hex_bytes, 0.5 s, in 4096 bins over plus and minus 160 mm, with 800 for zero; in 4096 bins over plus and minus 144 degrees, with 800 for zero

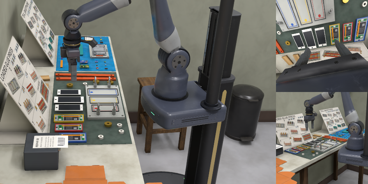R -213 733 1626, 1 100 1, 24 1 -97, 82. Base. Camera 900, 3 44 90, 100 -7 0

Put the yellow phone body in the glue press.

6FBB10C5F7FF7FF84B6AE800800800
